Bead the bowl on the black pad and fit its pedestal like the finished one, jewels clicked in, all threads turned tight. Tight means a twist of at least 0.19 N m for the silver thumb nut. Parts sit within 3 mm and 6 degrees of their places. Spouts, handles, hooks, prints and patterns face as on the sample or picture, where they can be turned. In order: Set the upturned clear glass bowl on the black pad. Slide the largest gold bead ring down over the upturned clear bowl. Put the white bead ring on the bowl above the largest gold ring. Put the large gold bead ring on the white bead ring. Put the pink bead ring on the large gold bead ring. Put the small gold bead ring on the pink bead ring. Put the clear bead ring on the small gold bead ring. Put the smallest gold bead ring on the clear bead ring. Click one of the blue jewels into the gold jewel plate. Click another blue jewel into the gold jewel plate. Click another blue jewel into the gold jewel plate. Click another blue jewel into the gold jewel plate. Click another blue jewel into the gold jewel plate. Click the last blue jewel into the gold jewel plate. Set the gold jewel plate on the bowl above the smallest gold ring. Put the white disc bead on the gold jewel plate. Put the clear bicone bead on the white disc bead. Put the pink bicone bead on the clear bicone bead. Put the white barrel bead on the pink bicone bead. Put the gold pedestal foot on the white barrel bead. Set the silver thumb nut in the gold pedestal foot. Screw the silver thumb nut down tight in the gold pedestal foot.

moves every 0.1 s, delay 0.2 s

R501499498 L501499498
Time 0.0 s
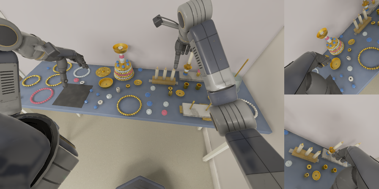C550 R539580368500600500536500593096t515488623i521606624m504606625r487607622l472604602e561579293 L434581343500600500464500407096t515512623i521394624m504394625r487393622l472396602e393593289

hold
L500501498
L498504497499499500500
L496508496497499500500
L495512494496499500500e498503491
L494515493495498500500e497504487
L493518491494498500500e498505486
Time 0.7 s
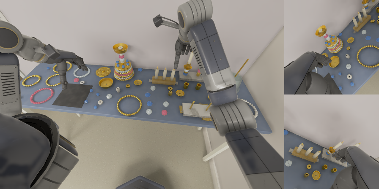C550 R539580368500600500536500593096t515488623i521606624m504606625r487607622l472604602e561579293 L433584342500600497464497407096t515512623i521394624m504394625r487393622l472396602e393594287

L491521489492498500500e498507484
L491524487491498499500e498508481
L491526485491497498500e500509479
L492529482490497498500e501510477
L493531480489498498500e501510475
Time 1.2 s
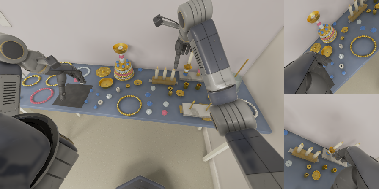C550 R539580368500600500536500593096t515488623i521606624m504606625r487607622l472604602e561579293 L428596337502598482468484407096t515512623i521394624m504394625r487393622l472396602e392597278

L494533477489498497500e503511473
L496534475488497495500e505512471
L499535472488497494500e508513470
L503535470488498493500e511513470
L507535469488498492500e513513470
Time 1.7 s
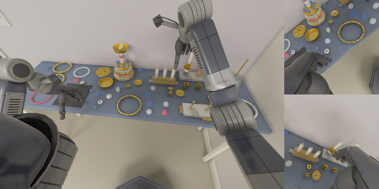C550 R539580368500600500536500593096t515488623i521606624m504606625r487607622l472604602e561579293 L425615324510592461471465411096t515512623i521394624m504394625r487393622l472396602e393604263

L511534468488498491500e515513470
L517532467489498489500e519514471
L522529468490498487500e522514472
L527527470491499486500e525514475
L532524472492500486500e527514478
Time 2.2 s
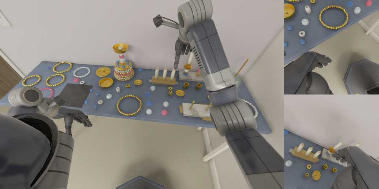C550 R539580368500600500536500593096t515488623i521606624m504606625r487607622l472604602e561579293 L432634306528577442466452419096t515512623i521394624m504394625r487393622l472396602e402612246

L536519476494500485500e530514480
L539514480496500484500e532514484
L543510485497500483500e533514488
L545506490499500483500e534514492
L545500496502501483500e535513496
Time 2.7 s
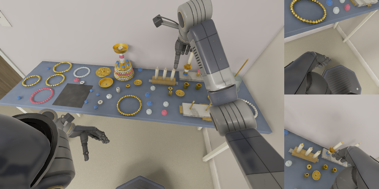C550 R539580368500600500536500593096t515488623i521606624m504606625r487607622l472604602e561579293 L452644292549557434452454425096t515512623i521394624m504394625r487393622l472396602e418620233

L545495501504501483500e536513501
L544491506505501483500e535512506
L542486511507502484500e533512510
L538482515509502486500e530511515
L534480518511502487500e527510518
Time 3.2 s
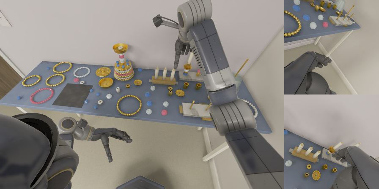C550 R539580368500600500536500593096t515488623i521606624m504606625r487607622l472604602e561579293 L477642293564542435439477425096t515512623i521394624m504394625r487393622l472396602e437627231

L529478521512502488500e524509521
L524476522513502490500e520508524
L520475523514502492500e515507526
L516476523514502494500e510505527
R500499499 L511477522514502496500e505504528
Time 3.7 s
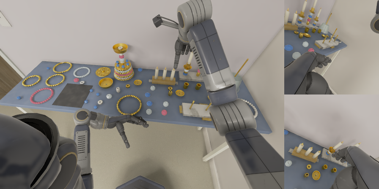C550 R539580368500600500536500593096t515488623i521606624m504606625r487607622l472604602e561579293 L494630305570541441433508426096t515512623i521394624m504394625r487393622l472396602e452632242

L506478521515502498500
L503480519514502500500
L500483517514503501500e491501527
L497487516513503503500e485499525
L493489516513502505500e481498525
